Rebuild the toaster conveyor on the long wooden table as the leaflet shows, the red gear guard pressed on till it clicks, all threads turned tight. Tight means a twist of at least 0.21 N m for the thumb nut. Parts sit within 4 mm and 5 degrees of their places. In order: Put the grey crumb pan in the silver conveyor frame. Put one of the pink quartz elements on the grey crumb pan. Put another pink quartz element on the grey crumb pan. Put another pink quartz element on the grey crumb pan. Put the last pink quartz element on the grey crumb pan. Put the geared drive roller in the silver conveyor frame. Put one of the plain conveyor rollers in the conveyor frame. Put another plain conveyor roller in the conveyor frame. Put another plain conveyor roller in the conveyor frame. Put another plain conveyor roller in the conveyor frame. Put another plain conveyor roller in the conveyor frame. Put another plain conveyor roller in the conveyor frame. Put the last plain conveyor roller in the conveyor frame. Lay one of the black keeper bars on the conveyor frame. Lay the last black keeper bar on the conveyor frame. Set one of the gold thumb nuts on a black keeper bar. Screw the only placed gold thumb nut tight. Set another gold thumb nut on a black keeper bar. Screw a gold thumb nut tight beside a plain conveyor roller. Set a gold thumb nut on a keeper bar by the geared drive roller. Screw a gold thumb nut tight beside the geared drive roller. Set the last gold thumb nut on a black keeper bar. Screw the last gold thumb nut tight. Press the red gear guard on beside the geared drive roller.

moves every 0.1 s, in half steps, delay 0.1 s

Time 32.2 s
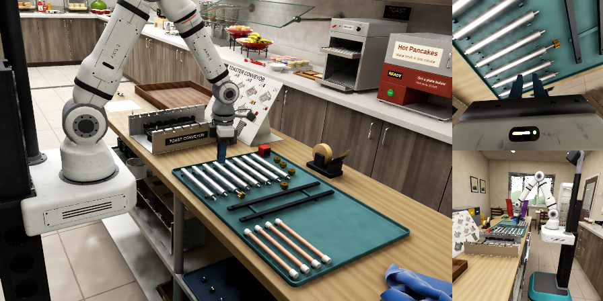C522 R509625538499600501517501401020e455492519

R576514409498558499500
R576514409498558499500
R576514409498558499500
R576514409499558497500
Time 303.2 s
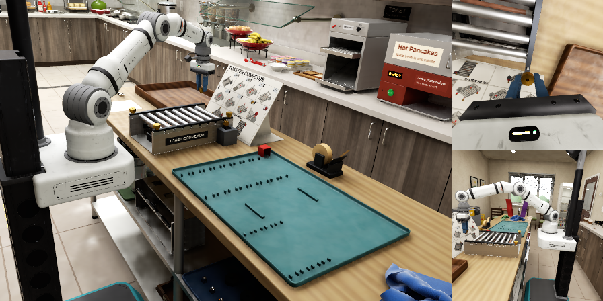C522 R480607697500600500422500563027e442530614

hold
hold
hold
R501518498
R499534497
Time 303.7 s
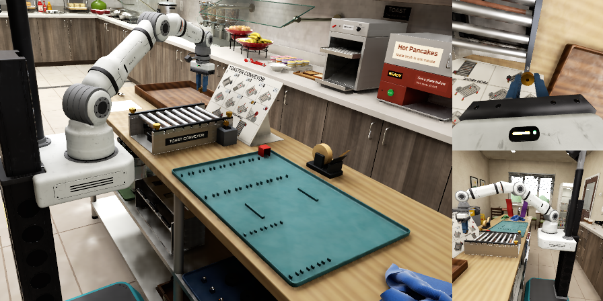C522 R480607697500600501423499563027e442530614

R499546497
R498542499
R498532499
R500524500
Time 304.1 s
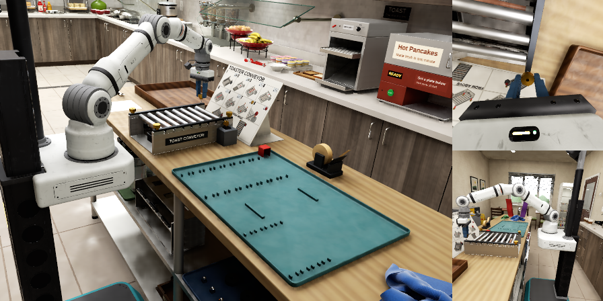C522 R480616696500600500423499563027e442532615

R500518500
R500516500
hold
R499502497
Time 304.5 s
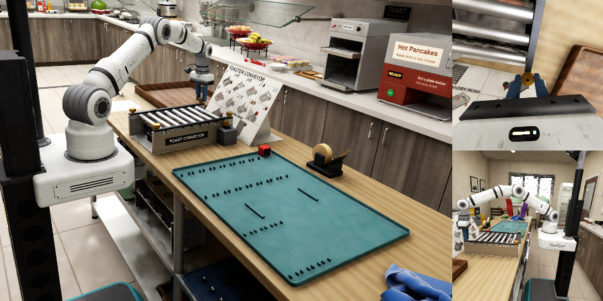C522 R480619697500600501423499563027e443534616

hold
hold
R500502496500550500500
R500502496500600500500
R500502496499628502500
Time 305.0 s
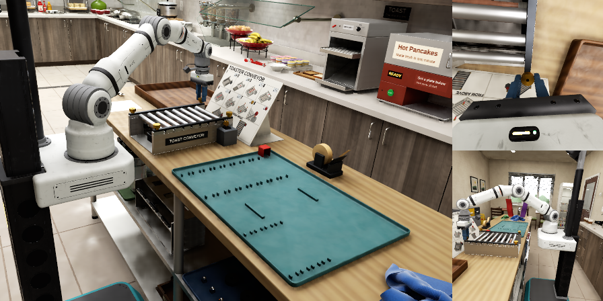C522 R480619697500600501437499578027e442533616

R500502496499630502500
R500502496499630502500
R500502496499630502500
R498502495499630502500
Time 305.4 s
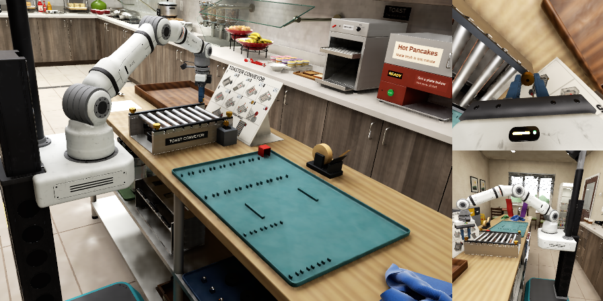C522 R480619697500600501531499595027e442533616

R498502495499630502500
R498502495499630502500
R498502495499630502500
R498502495499630502500
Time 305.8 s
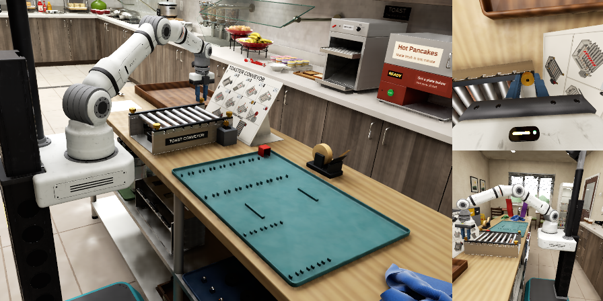C522 R480619697500600501589500545027e442533616

R496502494497632501500
R495502496497632501500
R497502497499630502500
R497502497499630502500
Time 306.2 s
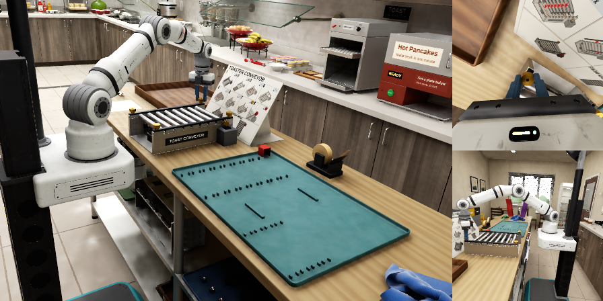C522 R480619696500600501591500459027e442533616

R497502497499630502500
R496502498499630502500
R496502498499630502500
R498502499499630502500
